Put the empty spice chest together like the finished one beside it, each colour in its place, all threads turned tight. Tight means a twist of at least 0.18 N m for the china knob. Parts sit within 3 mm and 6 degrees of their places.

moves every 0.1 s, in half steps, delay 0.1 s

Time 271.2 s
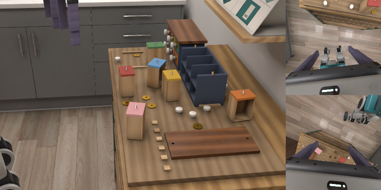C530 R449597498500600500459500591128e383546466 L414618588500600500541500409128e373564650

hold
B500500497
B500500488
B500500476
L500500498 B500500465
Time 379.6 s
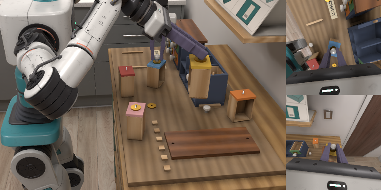C530 R542595467582557501501501400024e457591407 L516647569500600499599499486023e478583634

L501510504502560500500
L501510504500560500500
L501510504500560500500
L502510502502560500500
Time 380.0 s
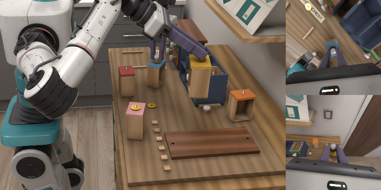C530 R542595467582557501501501400024e457591407 L516647569500600499583499444023e478585634

L502510502502558500500
L502510502500558500500
L501510504500560500500
L502510502500560500500
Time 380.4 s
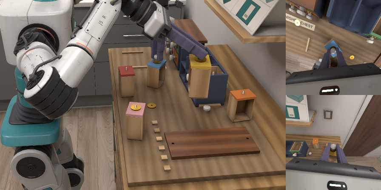C530 R542595467582557501501501400024e457591407 L516647569500600499551500414023e479587634

L502508502500560500500
L502508502500560498500e500500500
L502506502500560498500
L502504502500556500511
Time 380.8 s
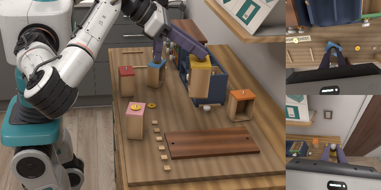C530 R542595467582557501501501400024e457591407 L516647569500600500508500400023e479587634

L502504502500534500500
hold
hold
hold
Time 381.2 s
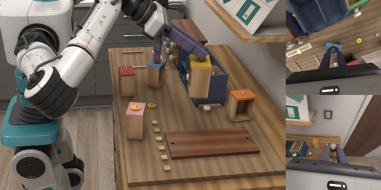C530 R542595467582557501501501400024e457591407 L516647569500600499488499401034e479588634

hold
hold
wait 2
L500498500500452500500
L500496500500404500500
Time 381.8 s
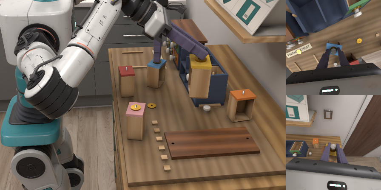C530 R542595467582557501501501400024e457591407 L516647569500600499493500400034e479588634

L500498500500388500500
L498500500500386502500
L498500498500384502500e496482499
L500500498500384500500
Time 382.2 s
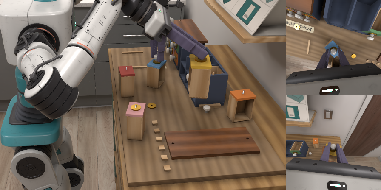C530 R542595467582557501501501400024e457591407 L516647569500600500570500429034e478585634

L500500500500386500500
L500500500500386500500
L500500502500386500500
L500500500500386500500
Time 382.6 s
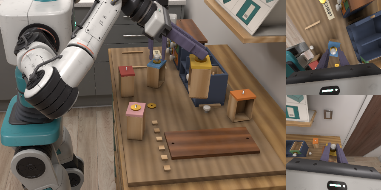C530 R542595467582557501501501400024e457591407 L516647569500600500600500508034e478582633

L500500500500384500500e494480499
L500500500500384500500
L500500500500386500500
L500500500500386500500
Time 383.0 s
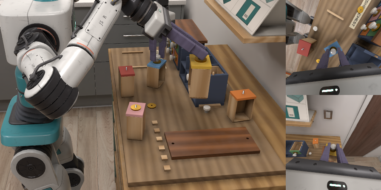C530 R542595467582557501501501400024e457591407 L516647569500600500557500582034e477578633

L500500500500386500500
L500498500500386500500e495478495
L500500500500386500500
L500500500500384500500
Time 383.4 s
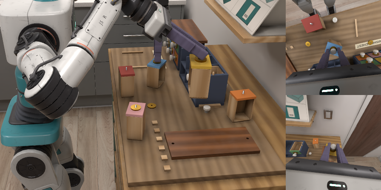C530 R542595467582557501501501400024e457590407 L516647569500600500474500597034e476574632

L500500500500384500500
L500500500500386500500
L498500500500386500500e491474491
L500500500500394500465
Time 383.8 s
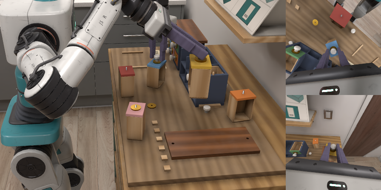C530 R542595467582557501501501400024e457591407 L516647569500600500409500542034e474570631

L500500500500434500500
hold
L500500500500496500500
hold
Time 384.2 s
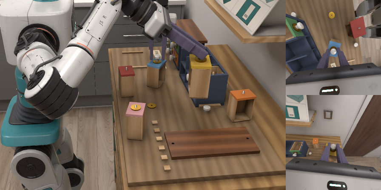C530 R542595467582557501501501400024e457591407 L516647569500600500400500503024e474568630

hold
hold
hold
L500502500500526500500
L500504500500550500500
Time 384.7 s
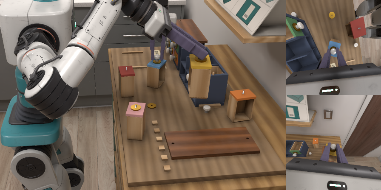C530 R542595467582557501501501400024e457591407 L516647569500600500401501511024e474569630

L500506502500558500500
L500508502500560500500
L500510502500560500500
L500510502502560500500
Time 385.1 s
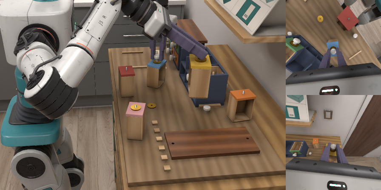C530 R542595467582557501501501400024e457591407 L516647569500600499415501552024e475571631

L500510502502560500500
L500510502500558500500
L500510502500558500500
L500510502500560500500
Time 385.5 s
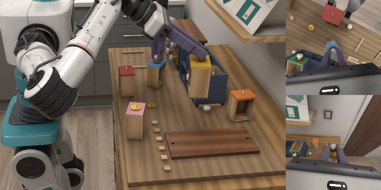C530 R542595467582557501501501400024e457591407 L516647569501600500446501584024e475574632

L500510502500560500500
L500510502500560500500e502506502
L500510502500560500500
L500510502502558500500
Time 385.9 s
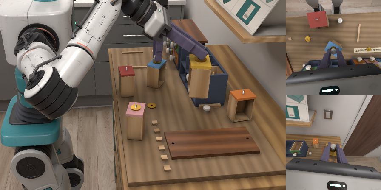C530 R542595467582557501501501400024e457591407 L516647569500600499488501599024e476575633

L500510502502558500500
L500510502500560500500
L500510502500560500500
L500508502502560500500
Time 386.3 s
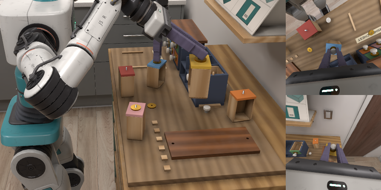C530 R542595467582557501501501400024e457591407 L516647569501600499532500595024e476578633

L500508502502560500500
L500508502500560500500
L500508502500558500500
L500508502502558500500
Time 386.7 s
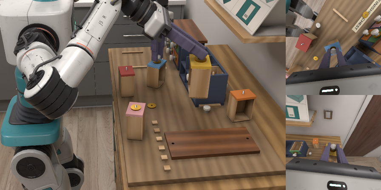C530 R542595467582557501501501400024e457591407 L516647569500600499570500572024e477580634

L500508502502560500500
L500508502502560500500
L500508502500560500500
L500508502500560500500e502504498
